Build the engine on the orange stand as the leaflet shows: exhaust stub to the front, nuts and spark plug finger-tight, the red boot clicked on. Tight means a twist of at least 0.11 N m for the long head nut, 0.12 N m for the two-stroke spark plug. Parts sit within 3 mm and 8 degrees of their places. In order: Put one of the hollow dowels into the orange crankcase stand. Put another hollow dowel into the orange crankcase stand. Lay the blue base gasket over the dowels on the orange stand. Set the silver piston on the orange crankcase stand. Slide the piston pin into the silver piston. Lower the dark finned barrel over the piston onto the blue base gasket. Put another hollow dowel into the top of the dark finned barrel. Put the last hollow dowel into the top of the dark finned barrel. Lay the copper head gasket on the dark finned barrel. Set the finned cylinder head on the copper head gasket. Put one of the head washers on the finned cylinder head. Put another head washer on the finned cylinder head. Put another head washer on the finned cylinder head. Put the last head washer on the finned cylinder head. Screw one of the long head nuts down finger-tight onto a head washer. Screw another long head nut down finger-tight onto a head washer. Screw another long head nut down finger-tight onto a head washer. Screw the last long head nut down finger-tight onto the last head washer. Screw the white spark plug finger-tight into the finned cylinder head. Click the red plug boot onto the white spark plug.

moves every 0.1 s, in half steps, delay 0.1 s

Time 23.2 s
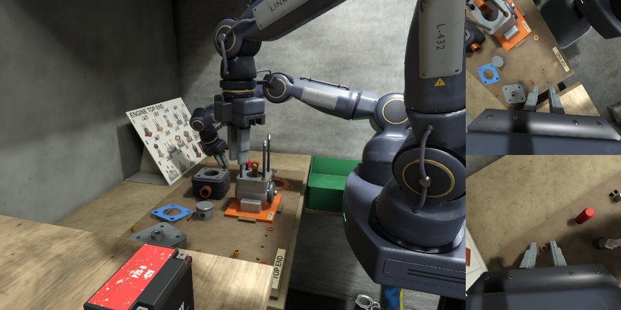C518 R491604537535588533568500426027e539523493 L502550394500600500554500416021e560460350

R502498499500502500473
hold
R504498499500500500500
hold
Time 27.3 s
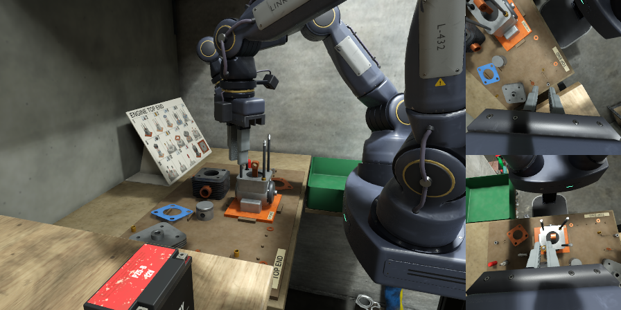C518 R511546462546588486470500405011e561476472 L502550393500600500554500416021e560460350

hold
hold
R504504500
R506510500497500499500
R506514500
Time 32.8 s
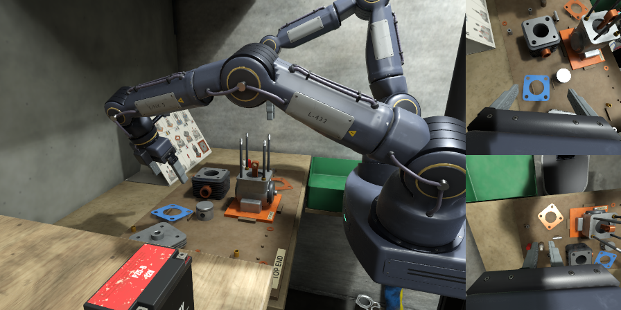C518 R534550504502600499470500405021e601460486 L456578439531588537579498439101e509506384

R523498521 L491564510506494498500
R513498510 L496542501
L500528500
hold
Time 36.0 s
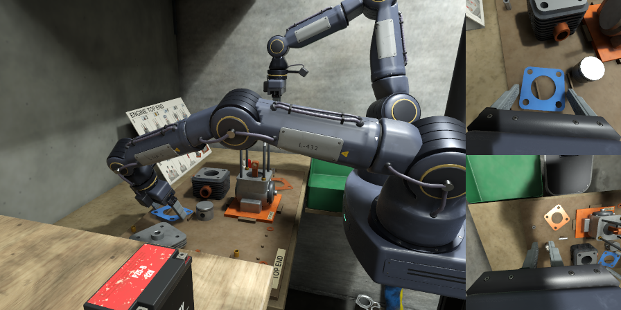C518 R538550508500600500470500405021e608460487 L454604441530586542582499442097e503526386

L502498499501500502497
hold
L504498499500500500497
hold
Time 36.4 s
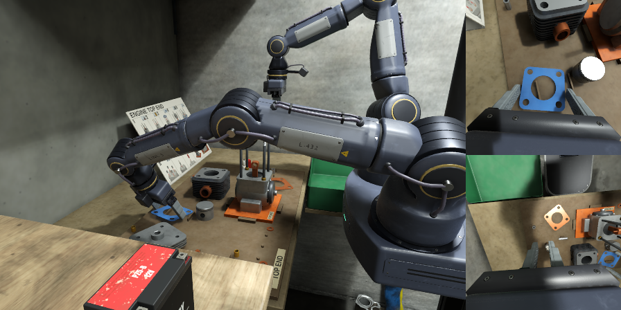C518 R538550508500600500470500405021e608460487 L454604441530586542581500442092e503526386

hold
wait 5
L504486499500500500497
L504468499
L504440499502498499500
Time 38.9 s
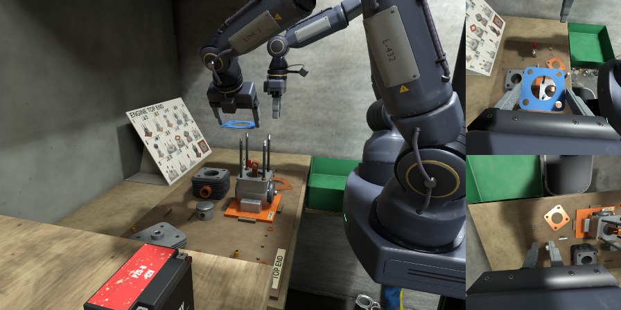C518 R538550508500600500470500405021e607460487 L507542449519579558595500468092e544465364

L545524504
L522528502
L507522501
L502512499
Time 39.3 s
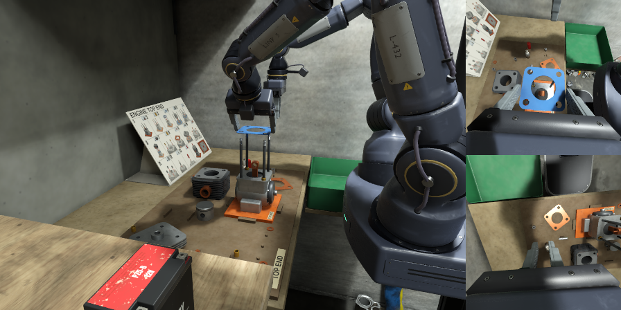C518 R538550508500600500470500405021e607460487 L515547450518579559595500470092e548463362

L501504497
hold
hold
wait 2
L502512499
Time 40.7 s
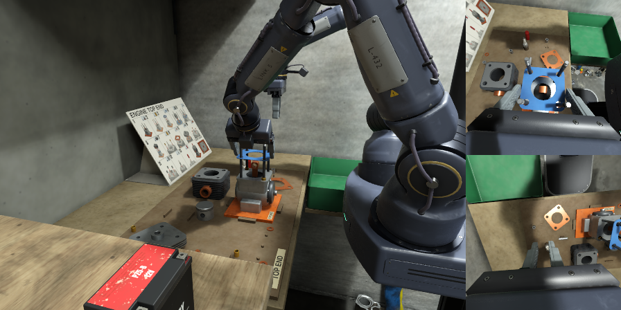C518 R538550508500600500470500405021e607460487 L515568451519579559595500469092e537469367

L501544497
L502538499
L502532499
L504524499
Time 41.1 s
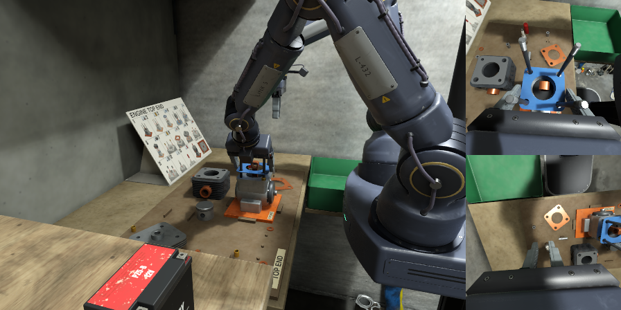C518 R538550508500600500470500405021e607460487 L515576451519579559595500470092e532473369

L501518497
L501512497
L502508499
hold
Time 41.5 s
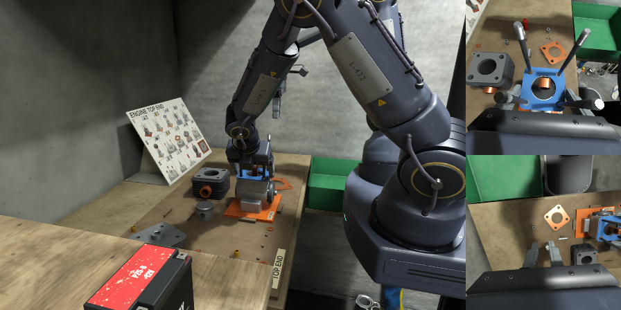C518 R538550508500600500470500405021e607460487 L515579450519579559595500470092e529475370

L502502499498500501500
hold
hold
L502502499500500500513
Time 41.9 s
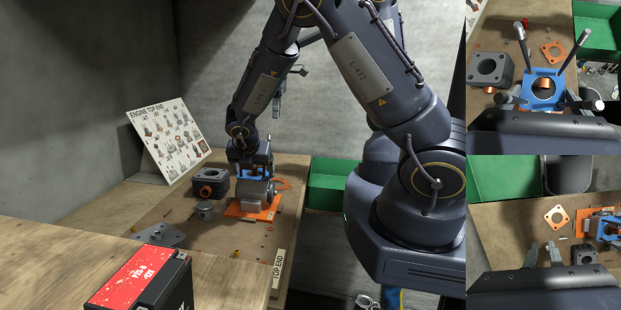C518 R538550508500600500470500405021e607460487 L515579450518579558595500470092e530475370

hold
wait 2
L502502499
hold
hold
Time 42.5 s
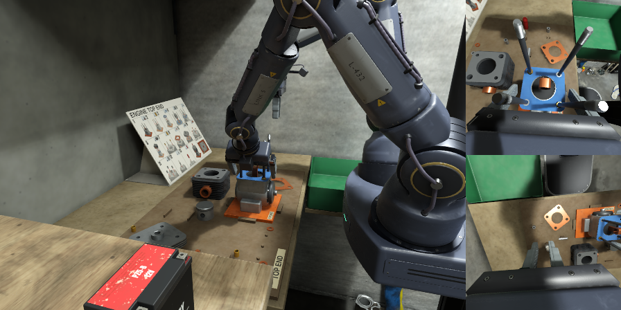C518 R538550508500600500470500405021e607460487 L515580451519579558595500470105e529475370

hold
L501488491
L497476482
L492458469
L487446458
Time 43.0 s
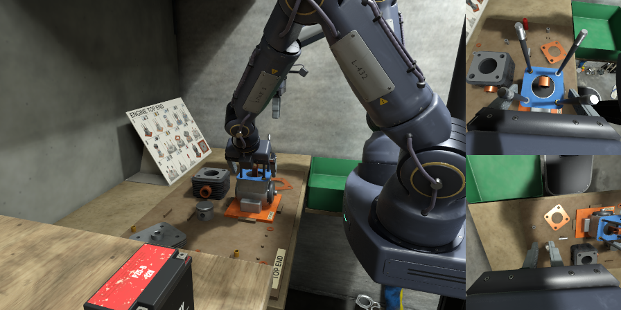C518 R538550508500600500470500405021e607460487 L515577449518579558595500470105e531474369

L481444458498498501500
L470452463493494503487
L443476476476486505500
L418500484463476509466
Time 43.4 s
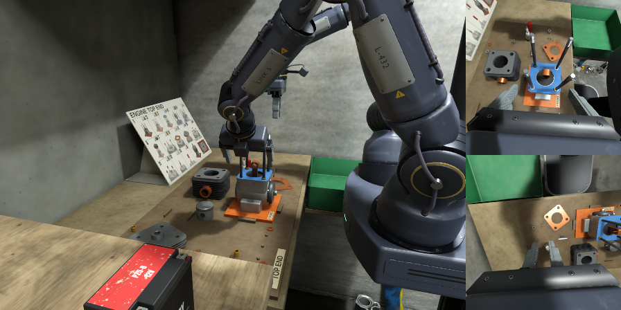C518 R538550508500600500470500405021e607460487 L510566440516581557596500472105e539468362

L407524494454470508500
L407540499449466508476
L418558501447466506500
L433570499449468503500
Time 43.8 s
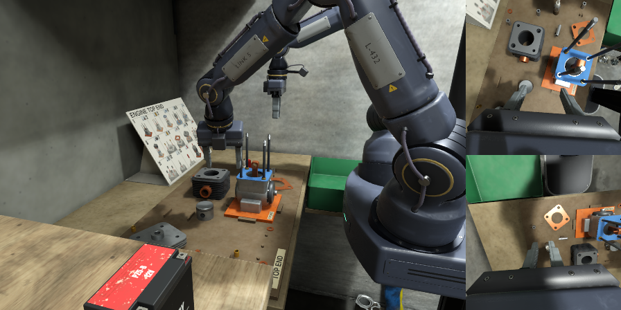C518 R538550508500600500470500405021e607460487 L489572438502597526600499495066e538472387

L456574498461474500500
L478568498477484501500e476556564
L492550497487494501500e483536533
L499532498
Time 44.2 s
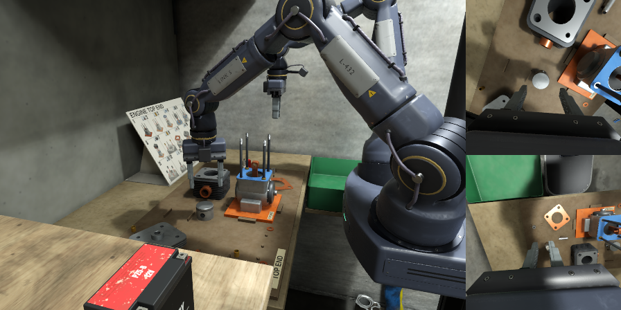C518 R538550508500600500470500405021e607460487 L480585438500600502599499511066e534482401

hold
hold
L501500497
hold
hold
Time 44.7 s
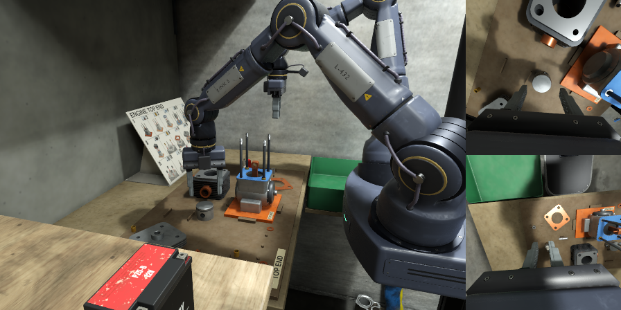C518 R538550508500600500470500405021e607460487 L480589438500600500599500512066e533484403

hold
L499508498500514500500
L499520498500528500500
L497530497500534500500
L499534498501528502500
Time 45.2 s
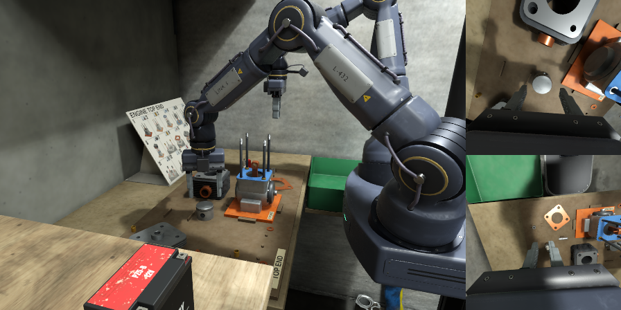C518 R538550508500600500470500405021e607460487 L480593438500600500600500498066e530487403

L499536498501516502500
L502536499
L502526499
L501514497500500500500
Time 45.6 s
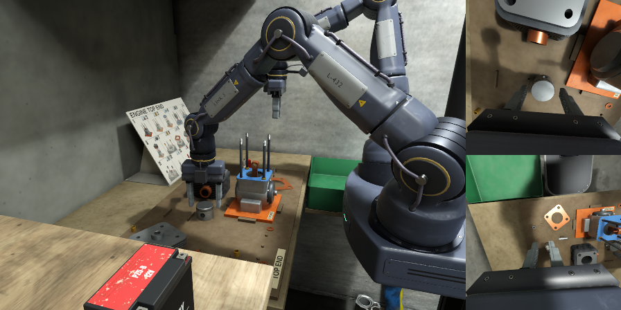C518 R538550508500600500470500405021e607460487 L479600438500600500599500488066e528490404

L501506497
hold
hold
L501498497502500499471
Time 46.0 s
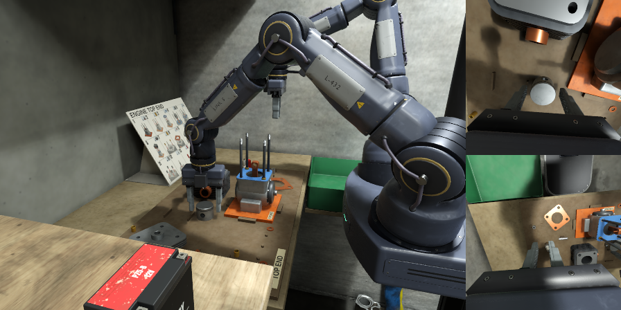C518 R538550508500600500470500405021e607460487 L479602438500600500599500487066e528491404

hold
L501498497500500500500
hold
hold
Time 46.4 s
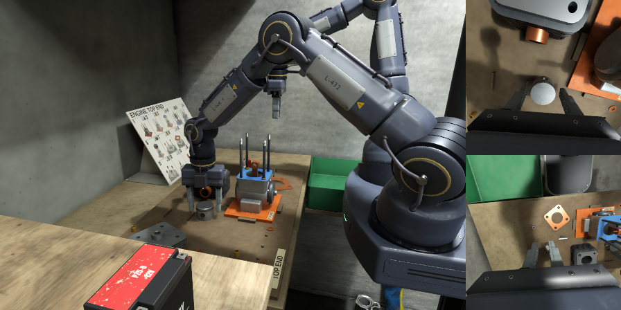C518 R538550508500600500470500405021e607460487 L479602438500600500599500487052e527491404

hold
hold
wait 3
L502486499
L502470499
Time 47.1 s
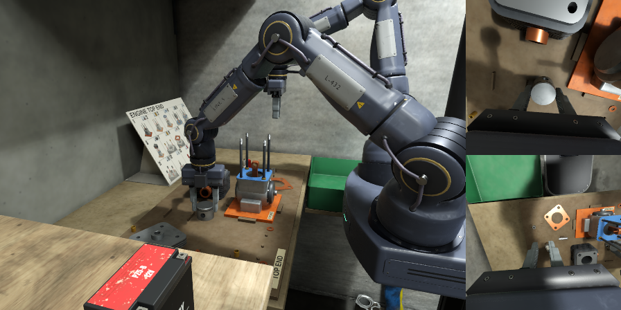C518 R538550508500600500470500405021e607460487 L479602438500600500599500487049e527491404

L501446497
L501422497
L504402500500502500500
L509396501500504500500
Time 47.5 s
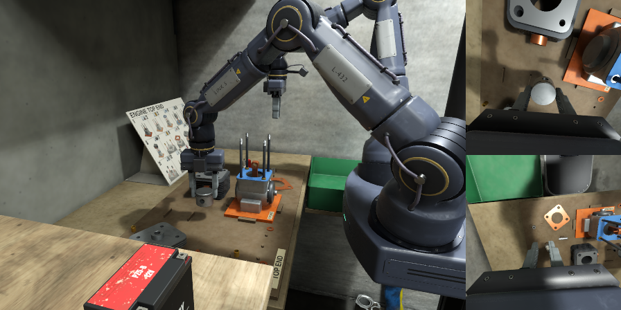C518 R538550508500600500470500405021e607460487 L479588438500600500599500487049e531485401

L514394503500506500500
L519394505500508500500
L528394510500510500500
L538400513500508500500
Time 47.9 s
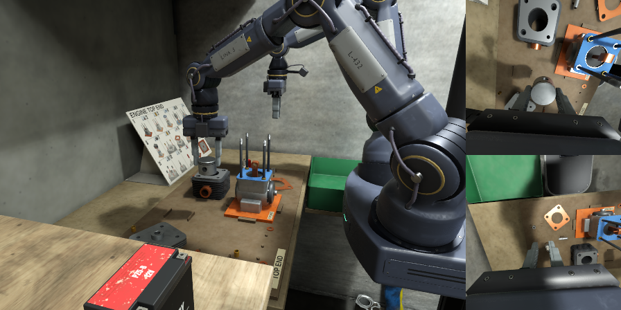C518 R538550508500600500470500405021e607460487 L483565439500600500598501482049e539475396

L550402517500508500500
L558408520499508498500
L568420524499508498500
L578434529500508500500
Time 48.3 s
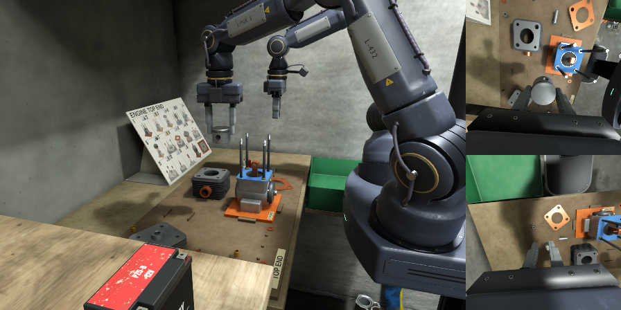C518 R538550508500600500470500405021e607460487 L494545444500600500597500476049e548468392

L588458531500508500500
L589480533500508500500
L569512526
L547540515500502500500
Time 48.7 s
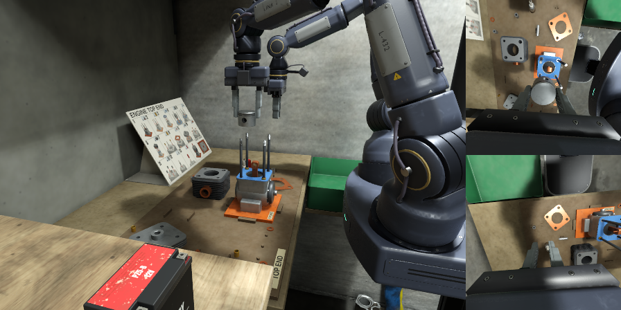C518 R538550508500600500470500405021e607460487 L511538451499600500596501471049e558463390

L521564504
L506576500
L501576497
L503568497
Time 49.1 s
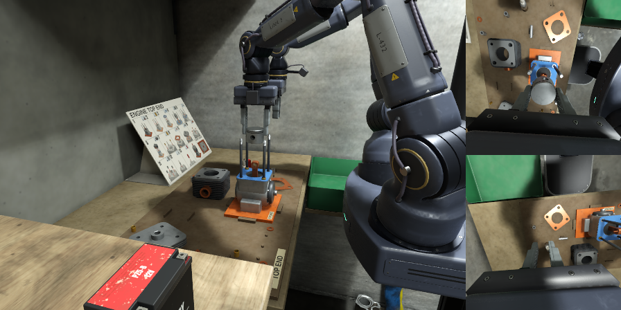C518 R538550508500600500470500405021e607460487 L515553452500600500595500470049e558464393

L501546497
L501526497
L501510497
L501502497
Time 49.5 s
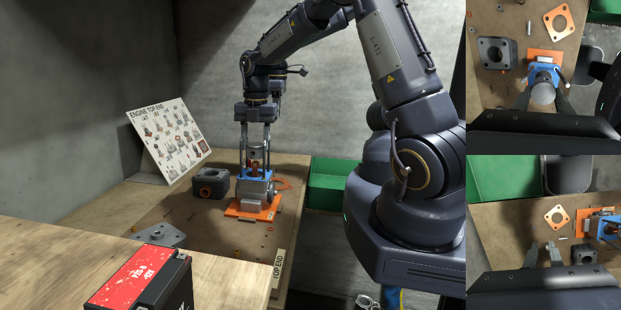C518 R538550508500600500470500405021e607460487 L516562452500600500595500470049e556466396

hold
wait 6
L501504497502494499500
L500510496502488499500e491504499
L500512496500490500500
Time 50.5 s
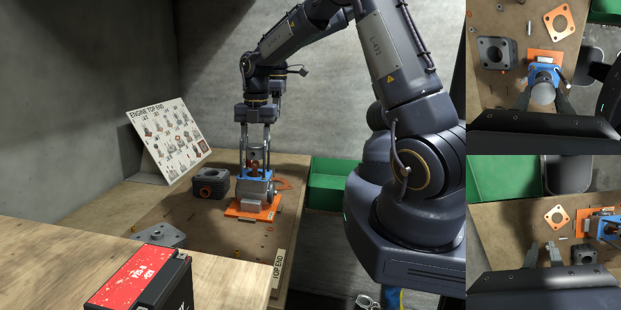C518 R538550508500600500470500405021e607460487 L515563452500600501596500472049e556466397

L501510497500496500500
L502508499
L501506497
hold
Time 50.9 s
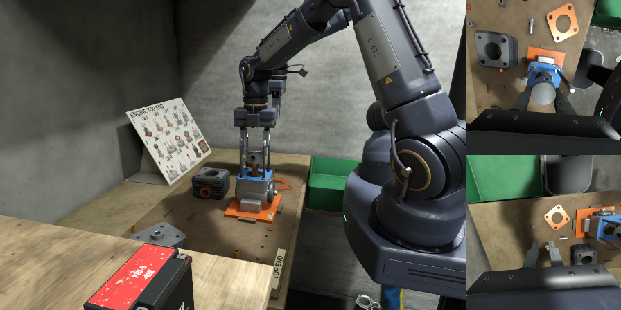C518 R538550508500600500470500405021e607460487 L515566452500600500597500476049e555467397

L501498497
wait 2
L501504497
L501514497
L501520497
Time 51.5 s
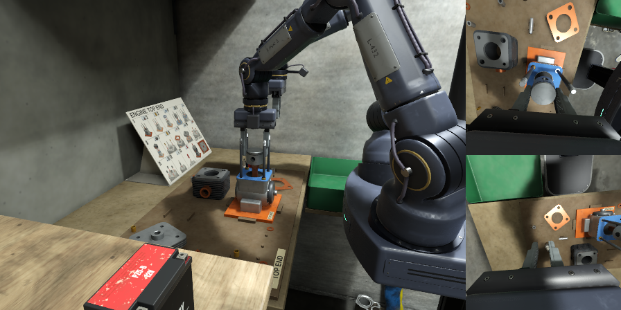C518 R538550508500600500470500405021e607460487 L515567452500600500597500476049e555468398

L502520499
L501516497
L501512497
L501508497
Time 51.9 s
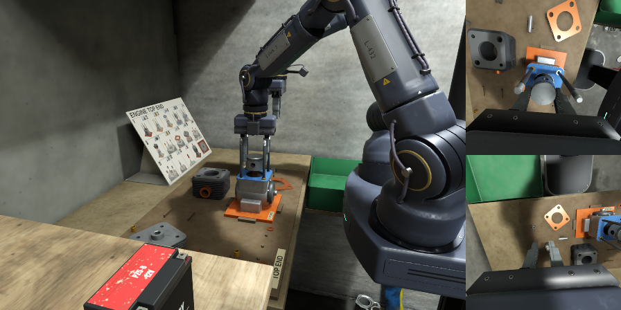C518 R538550508500600500470500405021e607460487 L515571452500600500597500476049e554469399

L501504497
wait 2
L501500497500500500510
L501500497500500500507
hold
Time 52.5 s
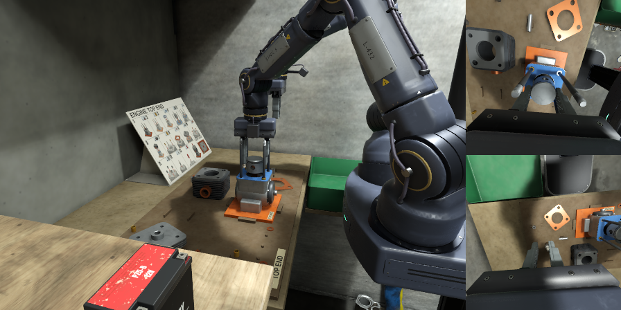C518 R538550508500600500470500405021e607460487 L515572452500600500597500476049e554469400

hold
hold
L502498499
hold
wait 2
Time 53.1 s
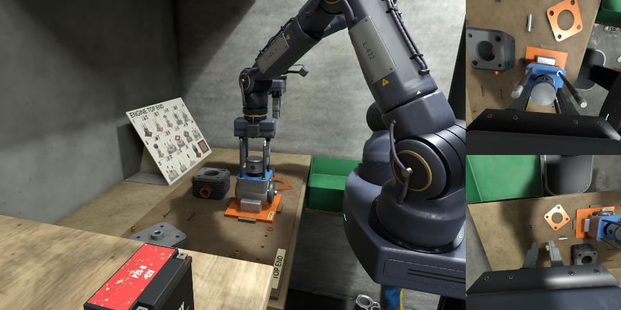C518 R538550508500600500470500405021e607460487 L515572452500600500597500476056e554469400

R489502494500502500500 L501486497
R477506490499508498500 L501470497
R466516486497528493500 L501450497
R458528480495546487503 L500430496
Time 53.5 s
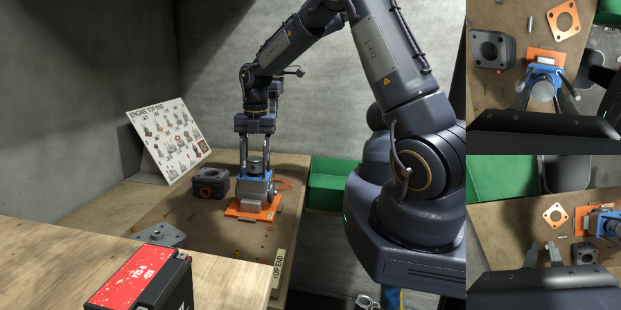C518 R535551507501600499465500406021e604460487 L515568452500600500597500476056e554468399

R456536481492558486500 L500414494500506500500
R459540480490564487504 L499408487500514500500
R462544481487568488500 L495408467500534500500
R465546482485566489500 L490420444500552500500
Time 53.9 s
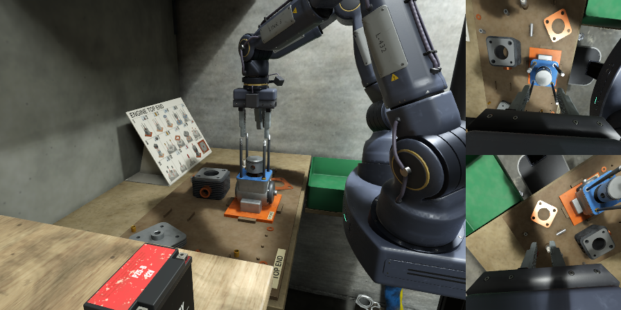C518 R524561503510599488423500436025e583466486 L515547449500600501593500463056e558463388

R467550483484568492500 L484442422500562500500
R469552482483568494503 L480464407500566500500
R472552485481566497500e458528508 L479486399498566501500
R473554487481568497500e464528512 L478498397498566501500
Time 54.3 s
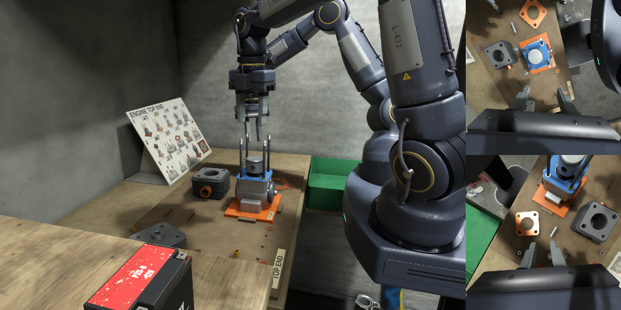C518 R517572500506595470402500481028e572472487 L510539430500600501566501425056e558459371

R476558488481568501500e473526519 L478510397498566501500
R481558490482562503500e484522524 L479520401498566501500
R489558494488546503500 L481526404500564500500
R492554497493530503500 L480530409500560500500
